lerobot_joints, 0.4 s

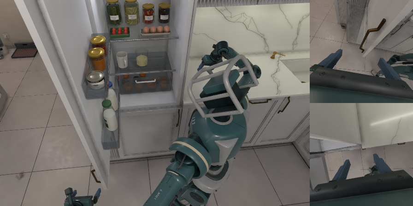R joints 140 95 -94 131 -78 112 80, 300 -391 366, 38 -6 -92, -64 -74 -21, 70. L joints 82 94 -104 71 -28 68 -93, 387 547 136, 45 -61 -65, -76 -65 8, 110. Torso joints 486. Camera -93 624 1145, 43 -54 -72, -78 -62 0
{"right_j1.pos": 140.4, "right_j2.pos": 94.5, "right_j3.pos": -93.8, "right_j4.pos": 130.7, "right_j5.pos": -78.1, "right_j6.pos": 111.9, "right_j7.pos": 79.8, "right_grip.pos": 63, "left_j1.pos": 82.1, "left_j2.pos": 94.4, "left_j3.pos": -104.2, "left_j4.pos": 71.4, "left_j5.pos": -28.4, "left_j6.pos": 67.9, "left_j7.pos": -92.7, "left_grip.pos": 100, "t1.pos": 486.0}

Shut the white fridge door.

{"right_j1.pos": 140.4, "right_j2.pos": 94.5, "right_j3.pos": -93.8, "right_j4.pos": 130.7, "right_j5.pos": -78.1, "right_j6.pos": 111.9, "right_j7.pos": 79.8, "right_grip.pos": 63, "left_j1.pos": 86.3, "left_j2.pos": 80.0, "left_j3.pos": -96.7, "left_j4.pos": 55.9, "left_j5.pos": -33.5, "left_j6.pos": 81.1, "left_j7.pos": -95.6, "left_grip.pos": 100, "t1.pos": 486.0}
